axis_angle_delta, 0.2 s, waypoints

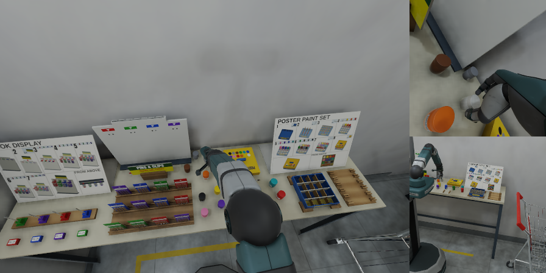R 23 700 44, 16 4 -99, -26 96 0, 24, tips 15 20 124, 15 75 125, 6 44 74. Base. Head 83 52. Camera -51 248 825, 8 62 -78, 99 -12 0

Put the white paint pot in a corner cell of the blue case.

position: 0.0 0.0 0.0; rotation: 0.09 0.81 0.58 0.1; gripper: 1.4; thumb: 0.0 0.6 0.0; index: 0.0 -1.0 0.0; middle: 0.0 0.0 0.0
base: 0.0 0.0 0.0
